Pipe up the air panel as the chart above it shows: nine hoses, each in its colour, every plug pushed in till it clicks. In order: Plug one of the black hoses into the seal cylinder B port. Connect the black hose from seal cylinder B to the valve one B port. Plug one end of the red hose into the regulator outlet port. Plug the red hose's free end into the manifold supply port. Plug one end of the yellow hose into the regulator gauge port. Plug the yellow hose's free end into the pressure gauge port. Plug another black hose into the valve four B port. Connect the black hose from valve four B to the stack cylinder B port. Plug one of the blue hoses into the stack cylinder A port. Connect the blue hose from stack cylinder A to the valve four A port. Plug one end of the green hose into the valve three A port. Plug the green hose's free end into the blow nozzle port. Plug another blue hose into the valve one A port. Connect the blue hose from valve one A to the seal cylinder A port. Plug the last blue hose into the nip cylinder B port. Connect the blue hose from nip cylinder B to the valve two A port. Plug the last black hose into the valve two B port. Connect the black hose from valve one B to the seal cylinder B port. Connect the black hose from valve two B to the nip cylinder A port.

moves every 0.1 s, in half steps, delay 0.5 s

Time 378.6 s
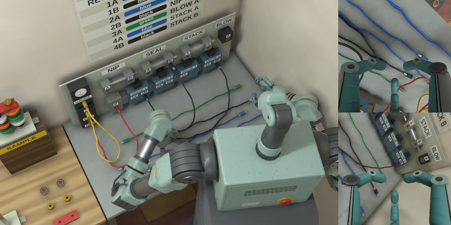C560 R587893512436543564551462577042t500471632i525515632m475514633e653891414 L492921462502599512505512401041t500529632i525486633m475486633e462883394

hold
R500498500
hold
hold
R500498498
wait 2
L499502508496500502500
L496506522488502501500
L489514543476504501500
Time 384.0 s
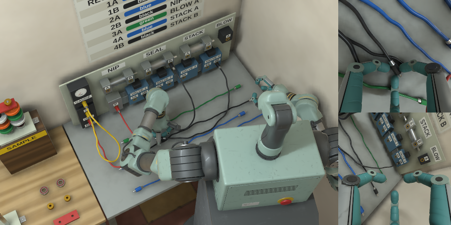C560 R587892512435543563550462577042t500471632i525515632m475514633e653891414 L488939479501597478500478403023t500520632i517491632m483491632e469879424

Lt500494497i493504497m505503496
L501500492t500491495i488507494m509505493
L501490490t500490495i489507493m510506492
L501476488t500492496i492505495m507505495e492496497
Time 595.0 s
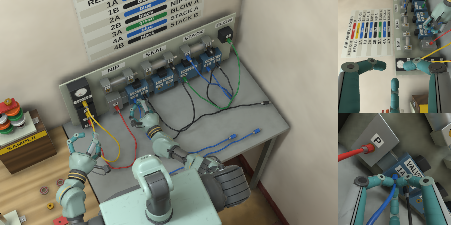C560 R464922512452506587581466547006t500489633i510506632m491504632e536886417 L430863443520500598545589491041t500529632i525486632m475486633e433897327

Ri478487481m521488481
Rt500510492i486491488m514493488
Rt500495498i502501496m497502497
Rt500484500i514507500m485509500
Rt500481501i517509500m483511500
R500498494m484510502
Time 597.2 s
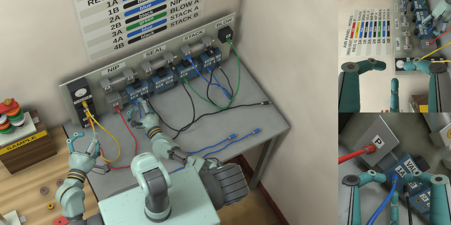C560 R464922511452505588582466547042t500471633i525514633m475515632e537887415 L429863444520500598545589491041t500529632i525486632m475486633e433897326

R520478447482502538500
R517472444489500537500
R514468441499498530500
R509460437516496518500
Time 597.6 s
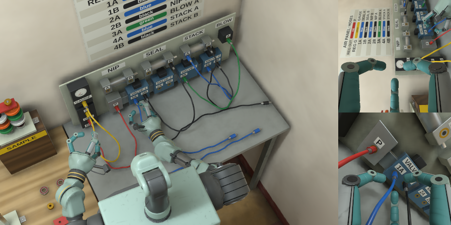C560 R467922506452505588583470547042t500471633i525514633m475515632e541889411 L429863444520500598545589491041t500529632i525486632m475486633e433897326

R504454432531496509500
R499450428542494502500
R499448428548492500500
R500450433544490494500
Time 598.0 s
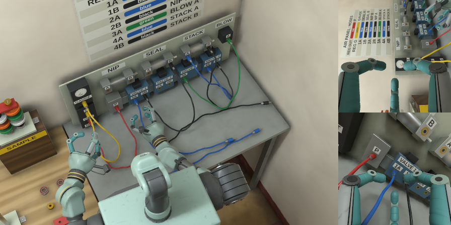C560 R469919499452504588587489548042t500471633i525514633m475515632e546892403 L429863444520500598545589491041t500529632i525486632m475486633e433897326

R502452442540488486500
R507458457530486475500
R510462470522484468500
R514466478514482460500
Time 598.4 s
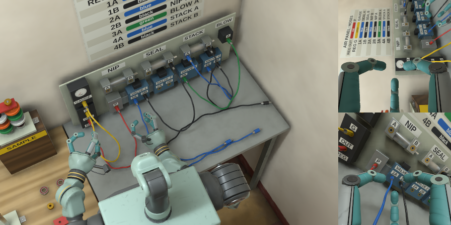C560 R470911488450487585586488549042t500471633i525514633m475515632e552893399 L429863444520500598545589491041t500529632i525486632m475486633e433897326

R515468480511482457500
R514468482510482454500
R513470484511482453500
R512468486510480454500
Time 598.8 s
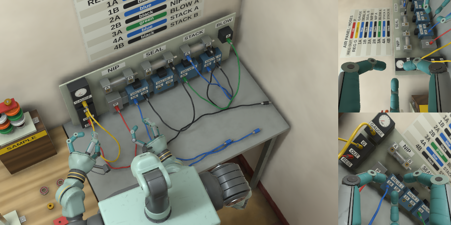C560 R470904479443474578581471550042t500471633i525514633m475515632e558892398 L429863444520500598545589491041t500529632i525486632m475486633e433897326

R511468483508480454500
R512468481508480454500
R512468481508480454500e459530427
R514470482511480453500e466520456
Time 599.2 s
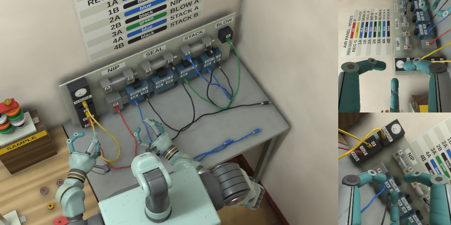C560 R472900476432483571569452555042t500471633i525514633m475515632e569890397 L430863444520500598545589491041t500529632i525486632m475486633e433897326

R513472484509480452500e483508489
R513472484509482452500
R514472486509482452500
R515472485508482454500
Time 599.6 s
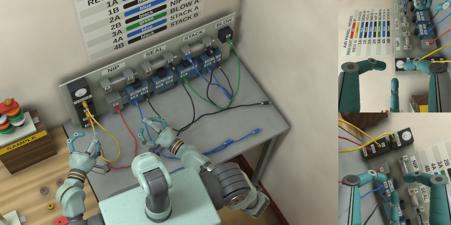C560 R474895473421500562545433558042t500471633i525514633m475515632e572891390 L430863444520500598545589491041t500529632i525486632m475486633e433897326

R513472484508482454500
R511472483508482456500
R509472484509484458500
R507476488506486466500
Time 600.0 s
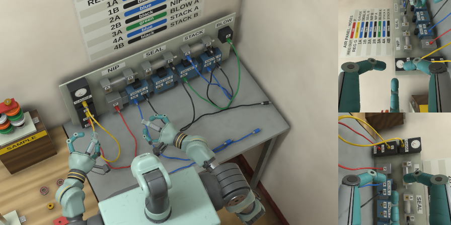C560 R475892471418516554523422558042t500471633i525514633m475515632e568893385 L429863444520500598545589491041t500529632i525486632m475486633e433897327

R506482492504490474500
hold
R502494496
hold
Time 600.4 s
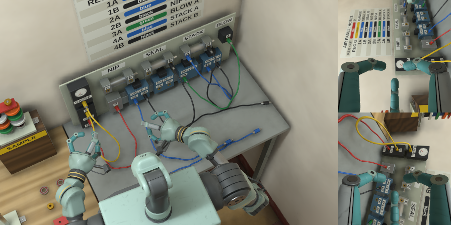C560 R478888468420537547493417555042t500471633i525514633m475515632e572890393 L430863444520500598545589491041t500529632i525486632m475486633e433897327

hold
hold
hold
hold
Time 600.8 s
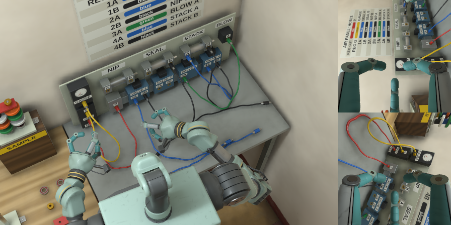C560 R479886467423547544479417552042t500471633i525514633m475515632e574887401 L430863444520500598545589491041t500529632i525486632m475486633e433897327

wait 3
B500497498
B500488493
B499475485
R506498500 B498461476
B498450469
B498442464
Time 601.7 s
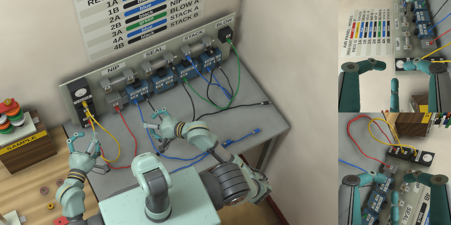C560 R479886467423547544478417552042t500471633i525514633m475515632e574886401 L430863444520500598545589491041t500529632i525486632m475486633e433897327

B497438462
B496438462
B497442464
B498449468
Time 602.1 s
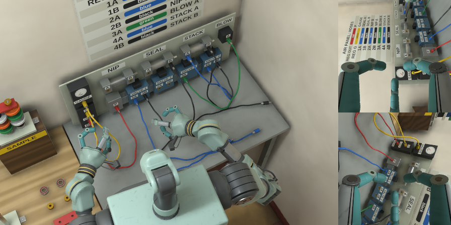C560 R493885471426547547481417553042t500471633i525514633m475515632e584886401 L443863450525500597545589489041t500529632i525486632m475486633e440897332

B498458474
B498470481
B499484490
hold
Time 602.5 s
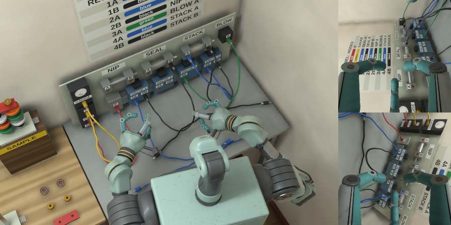C560 R532886479431547554487417555042t500471633i525514633m475515632e612886400 L480863463534500594543589484041t500529632i525486632m475486633e462897345

hold
hold
hold
hold
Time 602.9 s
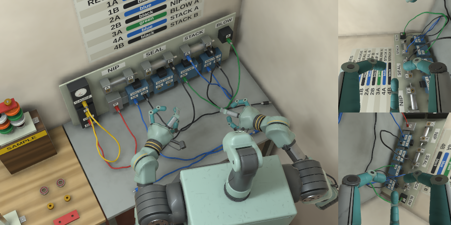C560 R556886481434547559491417555042t500471633i525514633m475515632e632887396 L503863469541500591542589481041t500529632i525486632m475486633e478897353

hold
hold
hold
hold
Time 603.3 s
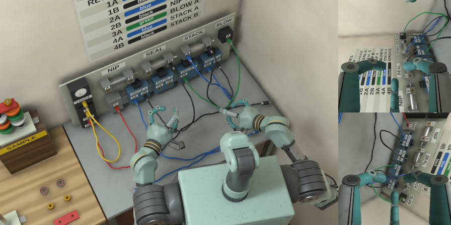C560 R554885480435547559490417555042t500471633i525514633m475515632e633887396 L501863468541500591542589481041t500529632i525486632m475486633e479897353

hold
hold
hold
R500498498
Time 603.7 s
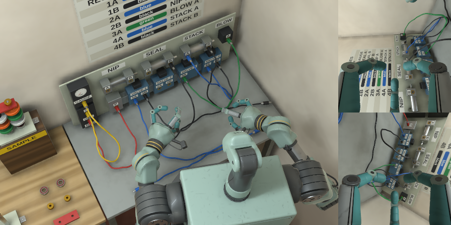C560 R556886481435547559490417555042t500471633i525514633m475515632e634886396 L503863469541500591542589481041t500529632i525486632m475486633e480897354

R502504498496500497500
R504512499493500495500
R508526499488500490500
R510538500480500484500
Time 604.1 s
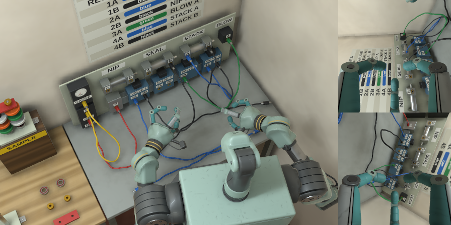C560 R555886481435547559490417555042t500471633i525514633m475515632e634887396 L502863469541500591542589481041t500529632i525486632m475486633e480897354

R514550500473498479500
R514556500468498472500
R514556502467498468500
R510552502466498464500
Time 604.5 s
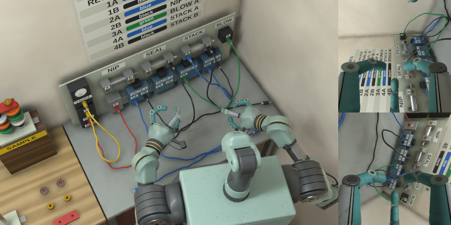C560 R556887481435549558489419557042t500471633i525514633m475515632e634886396 L502863469541500591542589481041t500529632i525486632m475486633e480897354

R508546503466500460500
R503538505467500458500
R499532504469500458500
R497530506469498458500e451472585
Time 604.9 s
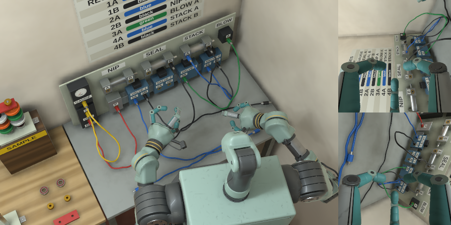C560 R558895481441564549480429568042t500471633i525514633m475515632e636884402 L502863469541500591542589481041t500529632i525486632m475486633e480897354

R498536502469496458500
R498546498469494458500
R497562491471492458500
R496572487470492460500
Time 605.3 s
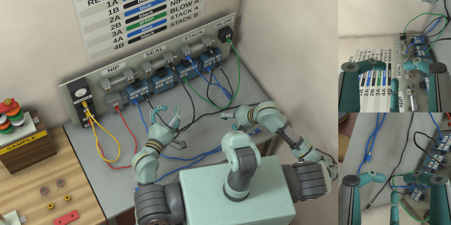C560 R560904481457583536466449579042t500471633i525514633m475515632e634880414 L502863469541500591542589481041t500529632i525486632m475486633e480897354

R497578483473490467500
R497574481476490474500
R499562482483492481500
R498546486488494486500
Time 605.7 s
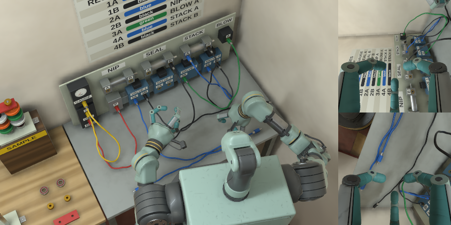C560 R560911481478596519455472585042t500471633i525514633m475515632e626875426 L502863469541500591542589481041t500529632i525486632m475486633e480897353

R500528490
hold
hold
hold
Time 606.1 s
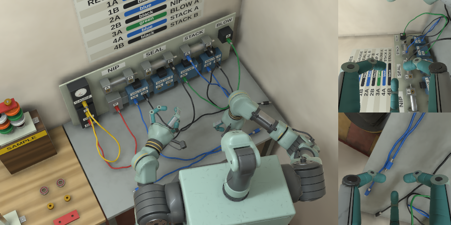C560 R560924479495600504448494585042t500471633i525514633m475515632e618874432 L502863469541500591542589481041t500529632i525486632m475486633e480897353

hold
R499500496498502500500t500510500i493496500m507496500
R499506494498502498500t500513500i490494500m510494500
R497512491494504497500t500512500i489494500m510494500
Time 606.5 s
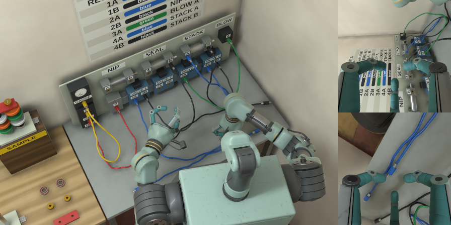C560 R560929477500600500446500584042t500471633i525514633m475515632e614875432 L502863469541500591542589481041t500529632i525486632m475486633e480897353

R498518489495506495500t500503500i495497500m505497500e483510495
R498522487492506497500t500500499i496498498m504498498
R498522487494506497500t500499500i497498500m503499500
R500520490494506497500t500503500i496498500m504498500
R499516492t500504500
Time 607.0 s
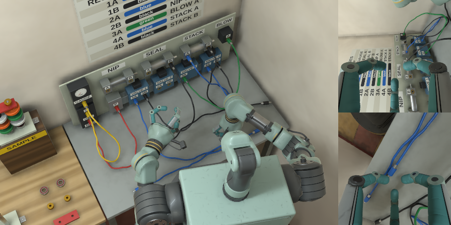C560 R560930477500600499447501585026t500481633i519511633m481511633e614875432 L502863469541500591542589481041t500529632i525486632m475486633e480897353

R501514494t500502498i497498498m503498498
R501510496t500506497i492495495m508495495
R500508498t500501499i498499499m502499499
R500506498t500502500i498499499m502499499
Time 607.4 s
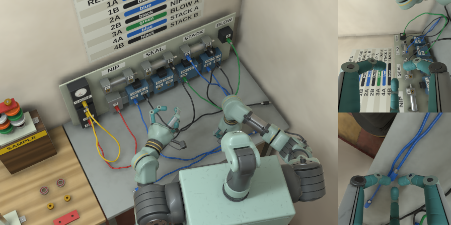C560 R560933475502600496449505586017t500483633i514508632m486508632e612877431 L502863469541500591542589481041t500529632i525486632m475486633e480898353

R500504500t500498501i502501501m498501501
R500504500t500496501i505503502m495503502
R498504500t500494501i507504502m493504502
R498506500t500494502i507504502
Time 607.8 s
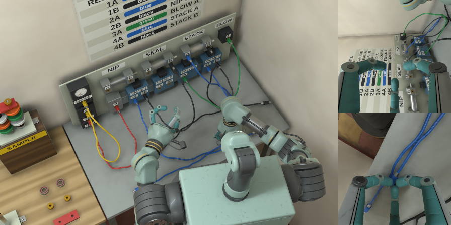C560 R560936474503600494451506587005t500488631i508504630m491505630e610878431 L502863469541500591542589481041t500529632i525486632m475486633e480898354

R498506502i506503502m495503502
R497504506t500497503i502502501m498501501
R492504513t500498503
R489504518
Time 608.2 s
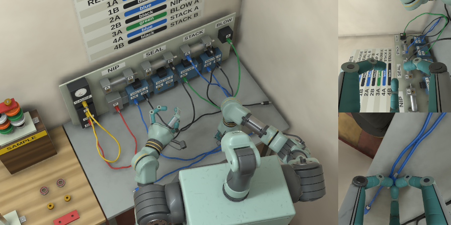C560 R560937475503600494451506587009t500486631i510506631m489506631e610878431 L502863469541500591542589481041t500529632i525486632m475486633e480898354

R488504522i500499500
R488506522t500498505i500499500
R491506517
R494506511t500494506i501501500m499501500
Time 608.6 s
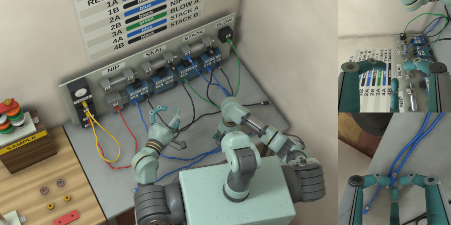C560 R559937475503600494451506587021t500482631i516509633m484509633e609878431 L502863468541500591542589481041t500529632i525486632m475486633e480898354

R501510506t500493506
R506512503t500492506
R510516502t500492506
R512520500t500491506
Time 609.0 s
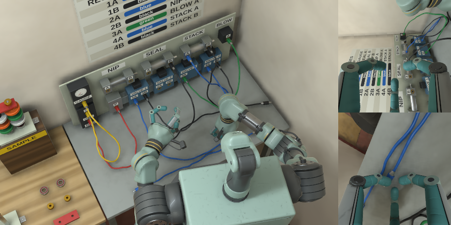C560 R557937479503600494451507587019t500484630i516509633m484509633e606876433 L502863469541500591542589481041t500529632i525486632m475486633e480898354

R514520498
R515522497t500491507
hold
R510522492t500497506i496498500m504497500
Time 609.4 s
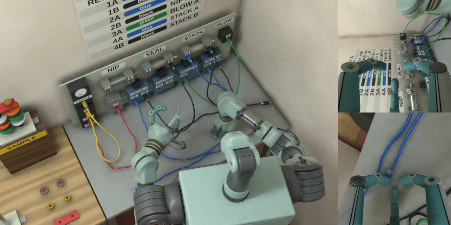C560 R556937481503600494451506587021t500483631i517510633m483510633e604876435 L502863468541500591542589481041t500529632i525486632m475486633e480898354

R510522490t500501504i495497500
Rt500501503m504497500
R510518488t500499504i495497500m505497500
Rt500498506i495497500m505497500
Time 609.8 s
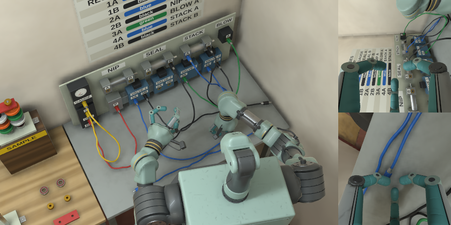C560 R557937482503600494451507587022t500482630i517510633m483510633e604875435 L502863468541500591542589481041t500529632i525486632m475486633e480898354

Rt500497506i495497500m505497500
Rt500497506i495497499m505497499
Rt500498506i495497499m505497499
Rm505498500
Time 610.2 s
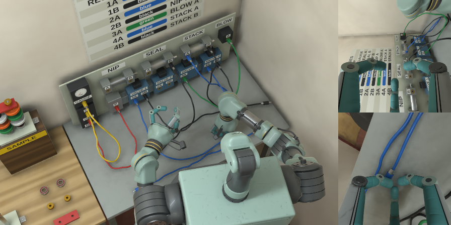C560 R557938481503600494451507587012t500488627i513508633m487508633e604875435 L502863468541500591542589481041t500529632i525486632m475486633e480898354

R505504495
R503490494t500498506
R499470496t500499506
R494450499m503498498
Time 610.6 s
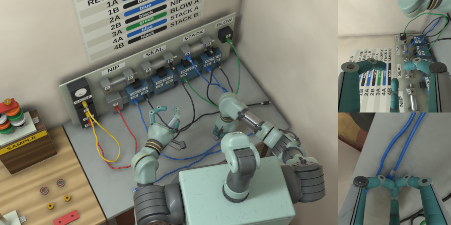C560 R557938481503600494451506587002t500491626i508505633m492504633e605876434 L502863468541500591542589481041t500529632i525486632m475486633e480898354

R492442501t500503502
R492448499t500504501
R496466497t500505500
Rt500501499i495497497m505497496
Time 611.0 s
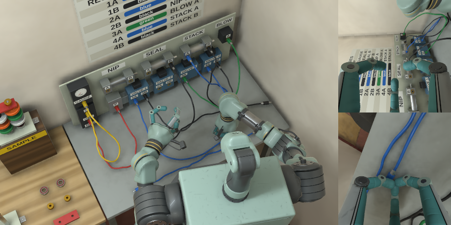C560 R558937481503600494451507587000t500491629i507504634m494504635e605876434 L502863469541500591542589481041t500529632i525486632m475486633e480898354

Rt500502498i494496496m506496495
hold
hold
hold
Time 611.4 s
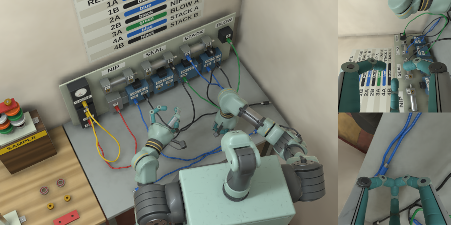C560 R556930481503600494451506587000t500493633i507504634m494504635e606874436 L502863469541500591542589481041t500529632i525486632m475486633e480898354

R497500495t500500499i497498497m503498496
R493502491502500500500t500492500i505503498m494503498
R490508486t500483501i515509499m485509499
R489512484504500501500t500480502i518511499m482511499
R487514483
R485514481504500503500t500493500
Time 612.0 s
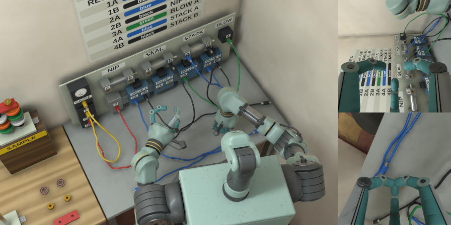C560 R556929481503600494451506587000t500493633i506503634m494504635e607873437 L502863469541500591542589481041t500529632i525486632m475486633e480898353

R485514481t500498499
R485514479504500503500
R485514479
R487514481
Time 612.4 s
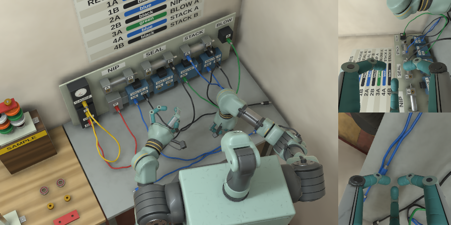C560 R555930479503600495451506587025t500478633i517510633m483510633e606874436 L502863469541500591542589481041t500529632i525486632m475486633e480898353

R489512484502500502500
R490510486
R495508491502500500500
R497508493
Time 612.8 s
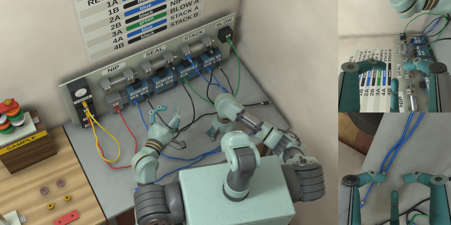C560 R553932477502600497451504587041t500471633i525514632m475514633e605876433 L502863469541500591542589481041t500529632i525486632m475486633e480898353

R500510498
R500512498
R500512498
R500510498
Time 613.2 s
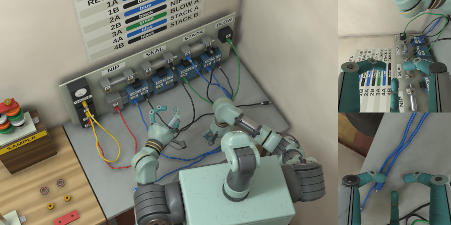C560 R551935474501600498451502587042t500471633i525514632m475515633e605878431 L502863469541500591542589481041t500529632i525486632m475486633e480898354

R500506502
R497504506
R494502511
R493502517
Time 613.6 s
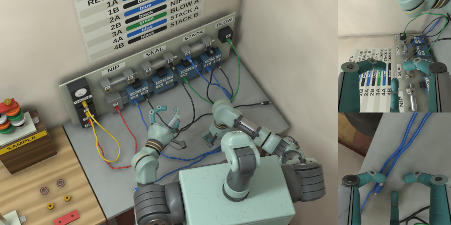C560 R550937474501600498451502587042t500471633i525514632m475515633e604879431 L502863469541500591542589481041t500529632i525486632m475486633e480898354

R490502521
R490502523
R492502525
R494502525
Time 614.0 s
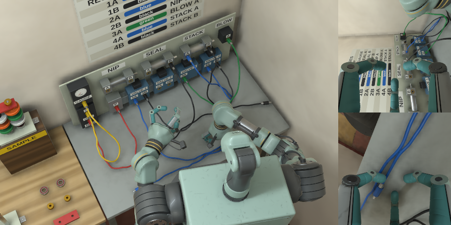C560 R550939474501600498451502587042t500471633i525514632m475515633e604879431 L502863469541500591542589481041t500529632i525486632m475486633e480898354

R496500524
R497500520t500501501
R502500511
R511500506
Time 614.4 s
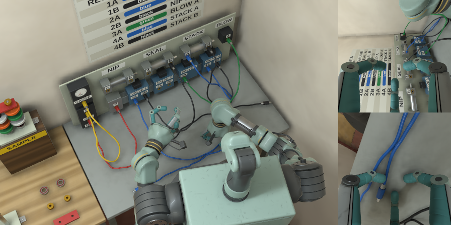C560 R549939477501600498451502587042t500471632i525514632m475515633e601878432 L502863469541500591542589481041t500529632i525486632m475486633e480898354

R522500504
R532502504
R537500509
R539500511
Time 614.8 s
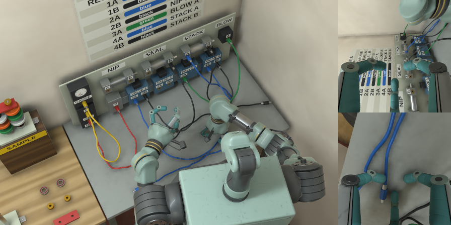C560 R548939481501600498451502587042t500471632i525514632m475515633e598876435 L502863468541500591542589481041t500529632i525486632m475486633e480898354

R536500512t500498502
R529500509
R517500505
Rt500497502
